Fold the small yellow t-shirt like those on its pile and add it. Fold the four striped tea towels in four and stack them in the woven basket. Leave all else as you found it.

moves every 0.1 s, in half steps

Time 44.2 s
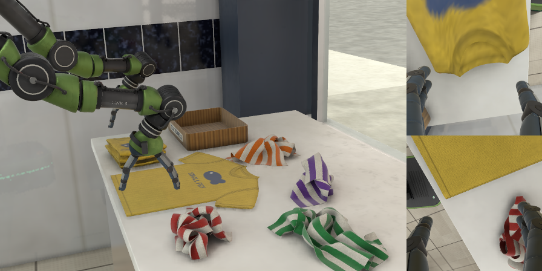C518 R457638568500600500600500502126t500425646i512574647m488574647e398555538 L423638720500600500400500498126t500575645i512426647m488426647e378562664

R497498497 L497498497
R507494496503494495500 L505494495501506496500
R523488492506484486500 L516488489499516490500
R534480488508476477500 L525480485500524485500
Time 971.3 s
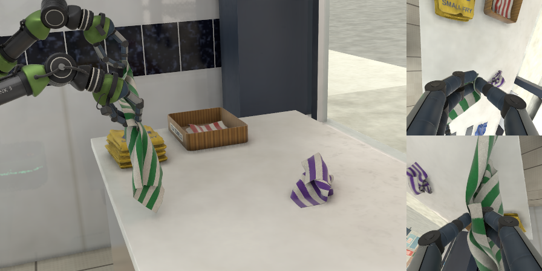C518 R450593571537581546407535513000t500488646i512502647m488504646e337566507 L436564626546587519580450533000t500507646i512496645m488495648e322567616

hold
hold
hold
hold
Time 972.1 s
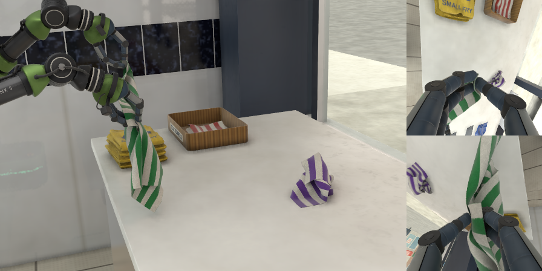C518 R450593571537581546407535513000t500488646i512502647m488504646e337566507 L437564626546587519580450533000t500507646i512496645m488495648e322567616

L498498499499500498500
hold
hold
hold
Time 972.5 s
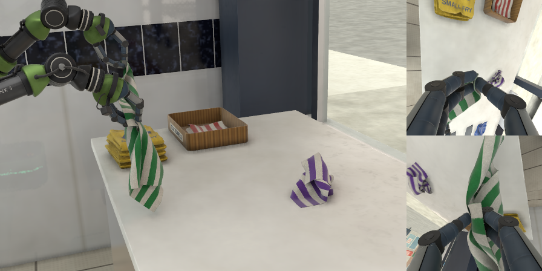C518 R450593571537581546407535513000t500488646i512502647m488504646e337566507 L436564626547586519580450533000t500507646i512496645m488495648e321567616

L498498501
hold
hold
hold
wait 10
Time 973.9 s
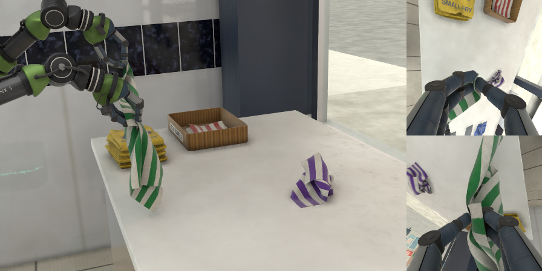C518 R450593571537581546407535513000t500488646i512502647m488504646e337566507 L437564626547586519580450533000t500507646i512496645m488495648e321567616

R506510521507502504500 L507496504501500502500
R514520542517502508500 L519492509499502502500
R521528559522504510500 L529490515497502503500
R525532566524504512500 L533488515495502504500
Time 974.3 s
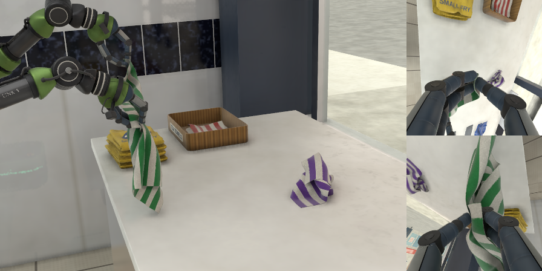C518 R452596577535578552406530517000t500488646i512502647m488504646e341566508 L440563627546587518581451533000t500507646i512496645m488495648e324566616

R525532568526504511500 L534488517495502504500
R524532570527504513500 L531488514495502505500
R523532568527504513500 L531488514495502505500
R522534569527504513500 L531486514495502504500
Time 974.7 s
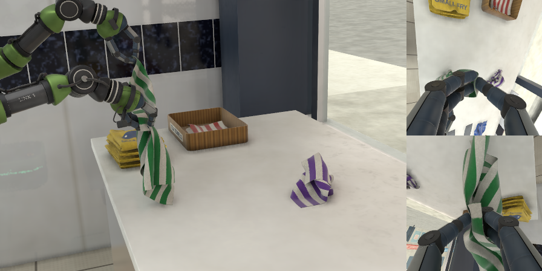C518 R456602588531573561405521523000t500488646i512502647m488504646e347567512 L445561630543589515583454533000t500507646i512496645m488495648e332565617

R519540565527504513500 L527490509
R514546565527504513500 L523492502
R509554560525504514500 L519496495498500501500
R506558559525504514500 L516496489
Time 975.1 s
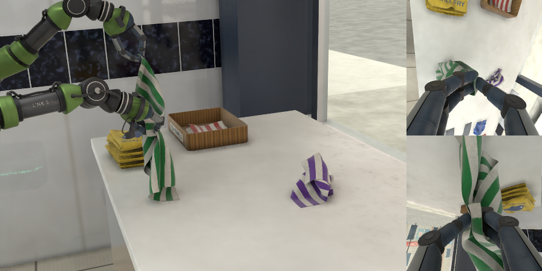C518 R459609599527566570404510527000t500488646i512502647m488504646e354567516 L449561630543590513583456534000t500507646i512496645m488495648e337564617

R504560557524506512500 L513498488
R500558552524504512500 L510498485
R486546523519504509500 L498498470
R471534487 L482498451
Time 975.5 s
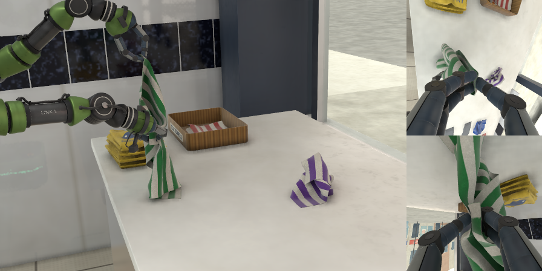C518 R459618606525558577405501530000t500488646i512502647m488504646e358566520 L451561627542590513583456534000t500507646i512496645m488495648e339563617

R458522456 L469498434
R451514437 L460498426
R446512428 L457498423
R446510428 L457498423
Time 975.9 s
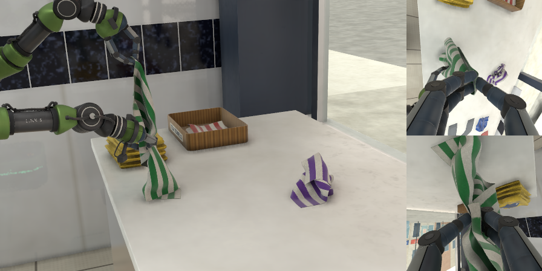C518 R451620597525557578405500530000t500488646i512502647m488504646e351567514 L445560616543589513583455534000t500507646i512496645m488495648e335564614

R448512427 L457500423
R452512433 L461500428
R463508450 L470500446
hold
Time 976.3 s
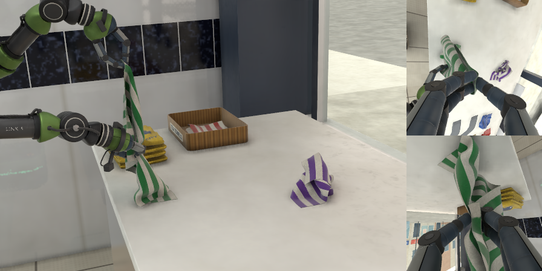C518 R444622587525557578405500530000t500488646i512502647m488504646e341567509 L440561606543589513583455534000t500507646i512496645m488495648e331565612

hold
hold
hold
hold
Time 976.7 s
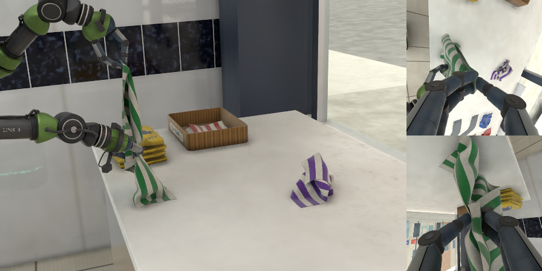C518 R444622586525557578405500530000t500488646i512502647m488504646e340566508 L440561605543590513583456534000t500507646i512496645m488495648e331565612

hold
hold
L496498499
L496496499
hold
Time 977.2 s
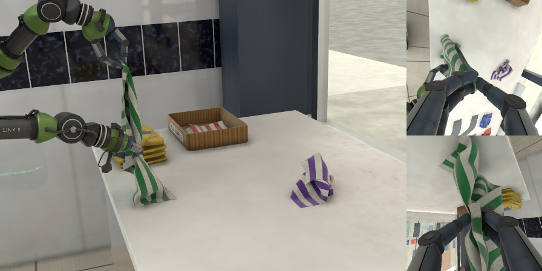C518 R444622586525557578405500530000t500488646i512502647m488504646e340566508 L439560605543590513583456534000t500507646i512496645m488495648e331565612

L496498501
hold
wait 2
Rt500516491i500490493m500492494
R496500501t500497498i500510498m500510499
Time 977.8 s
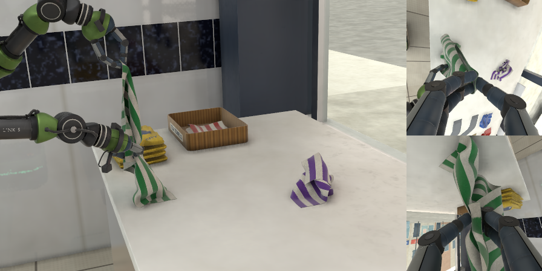C518 R444622586525557578405500530000t500489645i512503647m488505646e340566508 L439560605543590513583456534000t500507646i512496645m488495648e331565612

Rt500484500i500522499m500522500
Rt500480501i500521500m500522501
Ri500520500m500518501
Rt500493500i500510500m500508500
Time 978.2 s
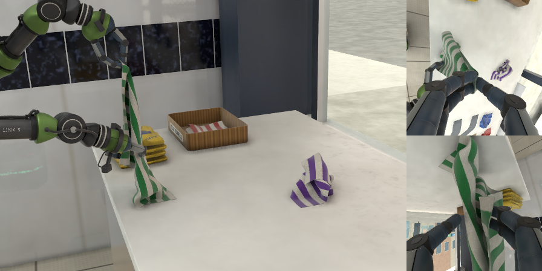C518 R444622586525557578405500530038t500471645i512525646m488527646e340566508 L439560605543590513583456534000t500507646i512496645m488495648e331565612

Rm500503500
hold
R498498499
R496494495
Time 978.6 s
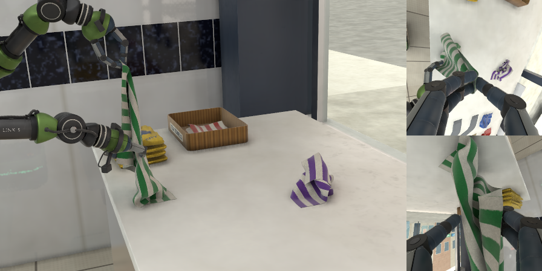C518 R444622586525557578405500530040t500470645i512528646m488528646e340566508 L439560605543590513583456534000t500507646i512496645m488495648e331565612

R494488487
R492484479
R490480474
R489476470
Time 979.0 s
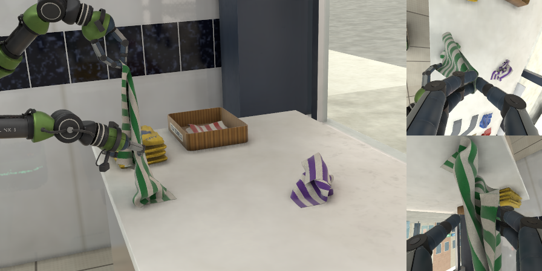C518 R443620583525557578405500530040t500470645i512528646m488528646e338566507 L439560605543590513583456534000t500507646i512496645m488495648e331565612

R486474466
R486472465
R486472465
R490478474
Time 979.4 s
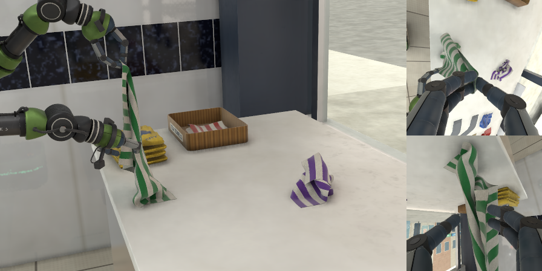C518 R441616578525558578405500530040t500470645i512528646m488528646e333565506 L439560605543590513583456534000t500507646i512496645m488495648e331565612

hold
R496494495502500499500
hold
hold
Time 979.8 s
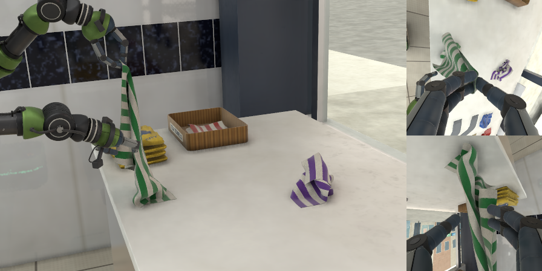C518 R441615576525557578405500530040t500470645i512528646m488528646e332565506 L439560605543590513583456534000t500507646i512496645m488495648e331565612

hold
hold
hold
R498498501
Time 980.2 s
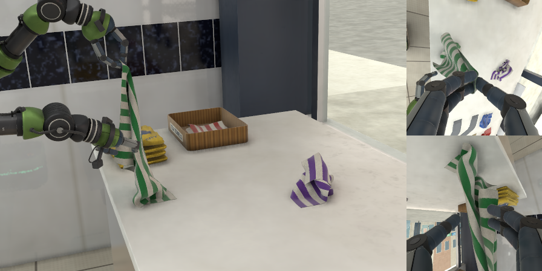C518 R441615576525557578405500531040t500470645i512528646m488528646e332565506 L439560605543590513583456534000t500507646i512496645m488495648e331565612

hold
hold
hold
hold
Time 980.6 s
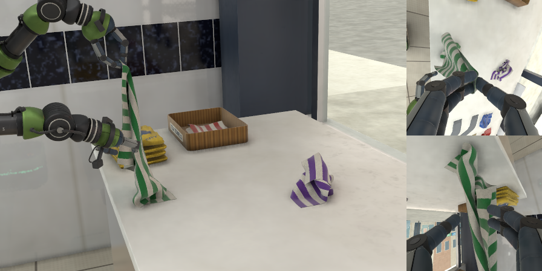C518 R441615576525557578405500531040t500470645i512528646m488528646e332565506 L439560605543590513583456534000t500507646i512496645m488495648e331565612

hold
R488500493500510500500
R478500488500520500500
R468498482502528499500
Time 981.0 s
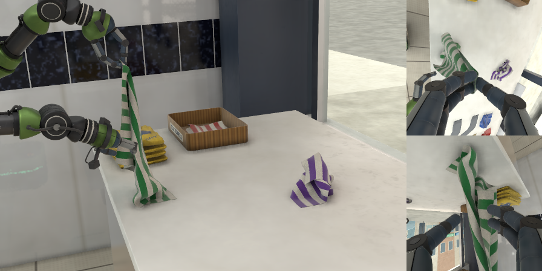C518 R439615575529557577407499536040t500470645i512528646m488528646e330565505 L439560605543590513583456534000t500507646i512496645m488495648e331565612

R465496481502532499500
R465494481503532497500
R467494480503534497500
R471496485503534497500
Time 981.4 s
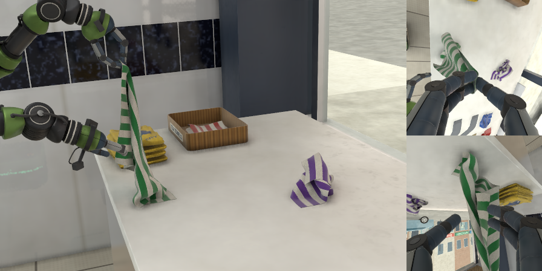C518 R434615572542556571414499551040t500470645i512528646m488528646e325562499 L439560605543590513583456534000t500507646i512496645m488495648e331565612

R473498491503534497500
R480500502503534495500
R482502511503534495500
R487504520503534495500
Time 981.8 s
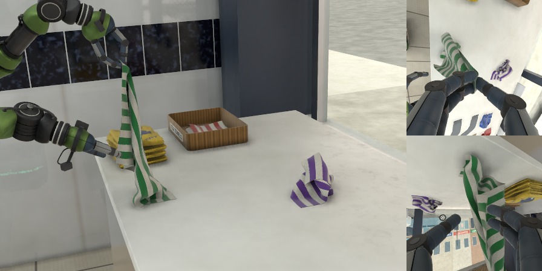C518 R431616572555555563425500566040t500470645i512528646m488528646e326561492 L439560605543590513583456534000t500507646i512496645m488495648e331565612

R488504524503534495500
R488506524503534495500
R489506526503534495500
R486508525503534497500
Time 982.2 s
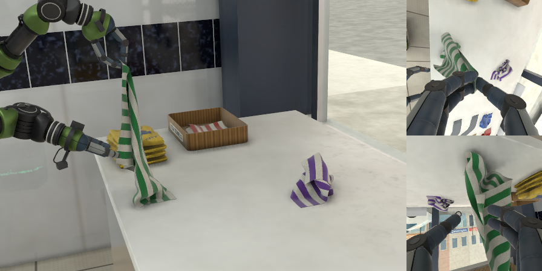C518 R430617576567552552438500579040t500470645i512528646m488528646e334563492 L439560605543590513583456534000t500507646i512496645m488495648e331565612

R487506527503534497500
R486508525501534498500
R488506524501532498500
R491504519
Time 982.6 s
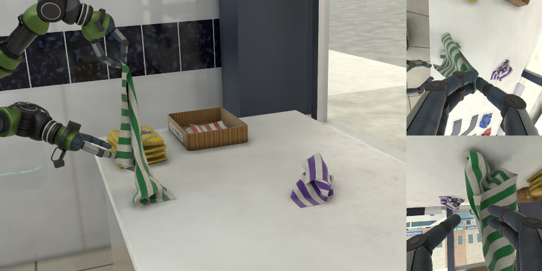C518 R429618579577550540454500589040t500470645i512528646m488528646e341565497 L439560605543590513583456534000t500507646i512496645m488495648e331565612

R493502510500514500500
hold
hold
hold
L498498499
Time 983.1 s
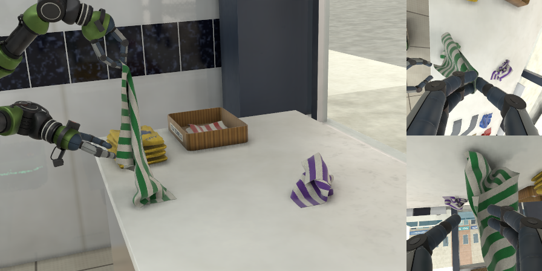C518 R428618580578550537457500590040t500470645i512528646m488528646e343566500 L439560605543590513583456534000t500507646i512496645m488495648e331565612

R501500502
R512506507
R522514512
R532520518
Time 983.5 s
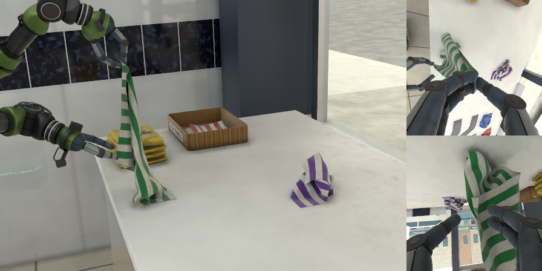C518 R430619581578551537457500590040t500470645i512528646m488528646e344566501 L439560605543590513583456534000t500507646i512496645m488495648e331565612

R536522519
R539524520
R536524519502500499500
R527516513
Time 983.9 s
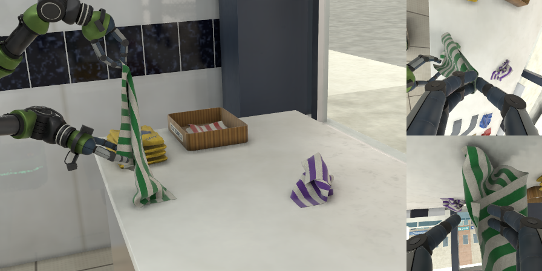C518 R437623584578550537457500590040t500470645i512528646m488528646e346567507 L439560605543590513583456534000t500507646i512496645m488495648e331565612

hold
hold
hold
hold
R498500501498500499500t500504500i500496500m500496500
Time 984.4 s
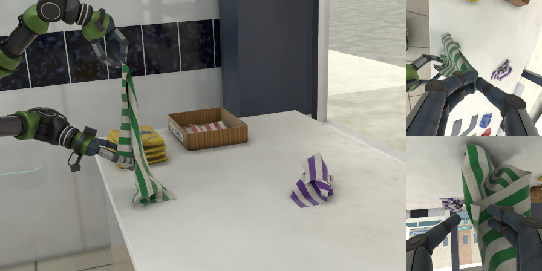C518 R438624584578550537457499590040t500470645i512528646m488528646e347567509 L439560605543590513583456534000t500507646i512496645m488495648e331565612

hold
Rt500504500i500496500m500495500
Rt500504500i500496500m500496500
Rt500504500i500496500m500496500
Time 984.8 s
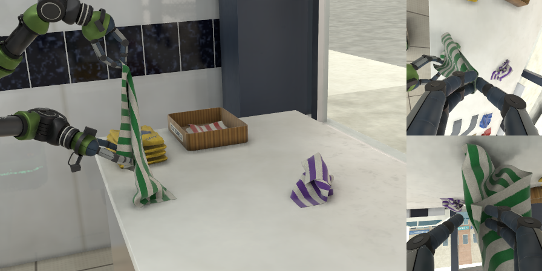C518 R438624585578550537457501590030t500476645i512523646m488523646e347567509 L439560605543590513583456534000t500507646i512496645m488495648e331565612

Rt500504500i500496500m500496500
Rt500504500i500496500m500496500
Rt500504500i500496500m500496500
Rt500504500i500496500m500496500
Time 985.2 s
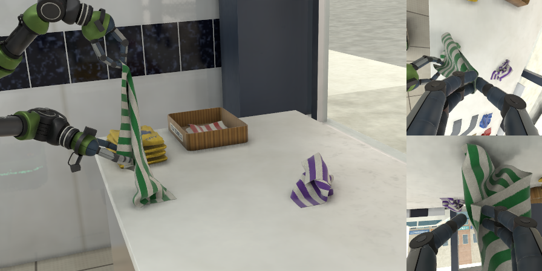C518 R438624585578550537457501590021t500480645i512519646m488518646e347567509 L439560605543590513583456534000t500507646i512496645m488495648e331565612

Rt500504500i500496500m500496500
Rt500504500i500496500m500496500
Rt500504500i500496500m500496500
Rt500504500i500496500m500496500
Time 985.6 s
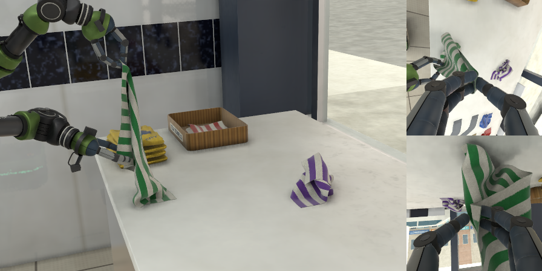C518 R438624585578550537457501590012t500485645i512514646m488514646e347567509 L439560605543590513583456534000t500507646i512496645m488495648e331565612

Rt500504500i500496500m500496500
Rt500504500i500496500m500496500
Rt500504500i500496500m500496500
Rt500504500i500496500m500496500
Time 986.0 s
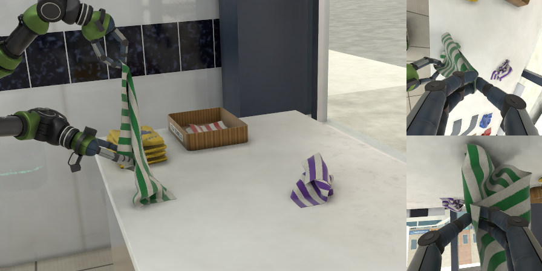C518 R438624585578550537457501590003t500490645i512510646m488509646e347567509 L439560605543590513583456534000t500507646i512496645m488495648e331565612

Rt500504500i500496500m500495500
Rt500504500i500496500m500495500
Rt500504500i500496500m500495500
Rt500504500i500496500m500495500
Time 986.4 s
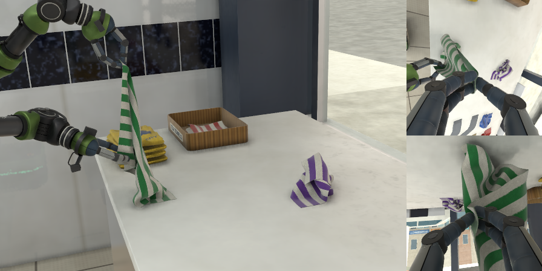C518 R438624585578550537457501590000t500492646i512506647m488506648e347567509 L439560605543590513583456534000t500507646i512496645m488495648e331565612

Rt500505500i500495500m500494500
Rt500501500i500494500m500494499
Rt500506497i500495498m500494497
Rt500517492i500488494m500486493
Rt500526486i500482490m500480489
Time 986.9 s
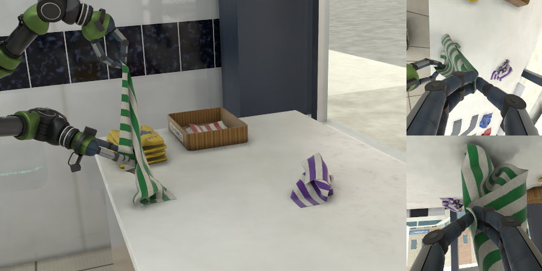C518 R438624585578550537457501590000t500493646i512504647m488505648e347567509 L439560605543590513583456534000t500507646i512496645m488495648e331565612

Rt500528484i500480489m500477488
Rt500526484
Rm500478488
hold
hold
Rt500525485
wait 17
R496498499
R496498499502500499500
hold
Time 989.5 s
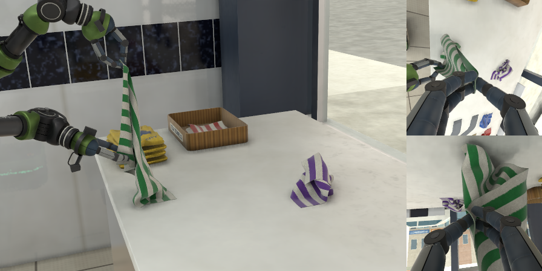C518 R438624585578550537457501590000t500495646i512504647m488504647e347567509 L439560605543590513583456534000t500506646i512496645m488496648e331565612

hold
hold
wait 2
R500490492492494500500 L493500504502500499500
R501480483485490500500 L490502509
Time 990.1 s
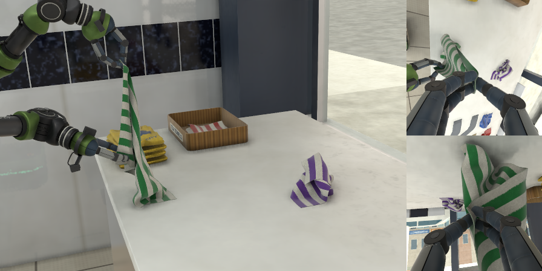C518 R438624584578550537457501590000t500495646i512504647m488504647e347567509 L439560605543590513583456534000t500506646i512496645m488496648e331565612

R504470476479486500500 L485502515
R503466472477484500500 L484504517501498498500
R503464472477484498500 L484504517
R503466472477484498500 L486504516503498497500
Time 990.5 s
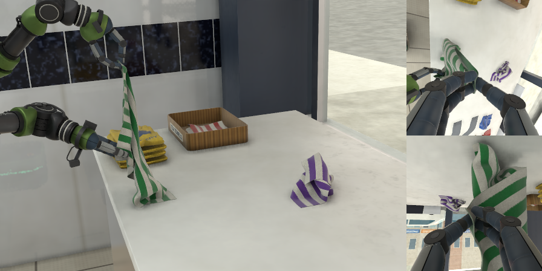C518 R438619581575555537450511586000t500495646i512504647m488504647e344566504 L437561607543589514583455534000t500506645i512496645m488496648e328566613

R503464474477484498500 L486504516
R504466472477484498500 L486504516
R503464474477482498500 L484504517503500497500
R503464474477484498500 L484504517
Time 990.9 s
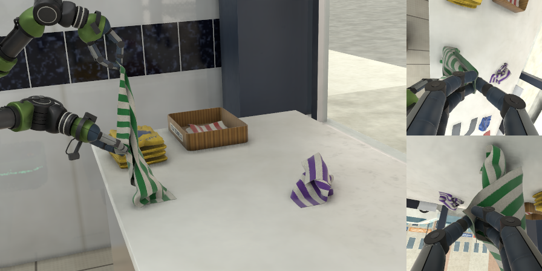C518 R439614576572559537442521579000t500495645i512504647m488504647e341566501 L436562610544588515582453533000t500506645i512496645m488496648e325566614

R502464477477484498500 L485504519503498497500
R500462479477484498500 L485504519
R498462480477484498500 L485502519
R499462484477482498500 L484502517501498498500
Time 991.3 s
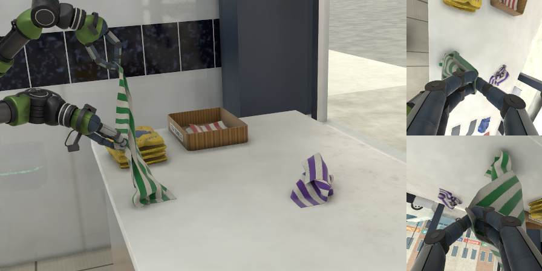C518 R439609573569563535436531570000t500495645i512504647m488504647e338565498 L433563613545588517581452533000t500506645i512496645m488496648e322566615

R499462484477484498500 L482502518
R499462484477484498500 L482504518503500497500
R499460482477484498500 L485502519
R499460482477484498500 L485502519503500497500
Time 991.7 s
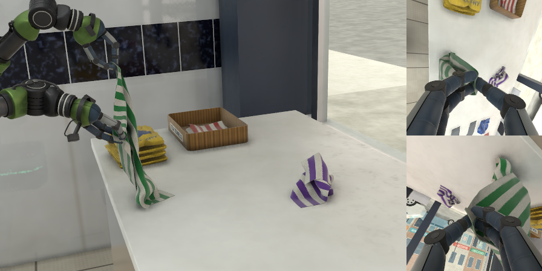C518 R440603570566567533430539560000t500495645i512503647m488504647e335564496 L431563616546587518580451533000t500506645i512496645m488496648e318567616

R499462482477482498500 L485502519
R499462484475484499500 L484504517503498497500
R499462484475484499500 L484504517
R499460484477484498500 L482504518
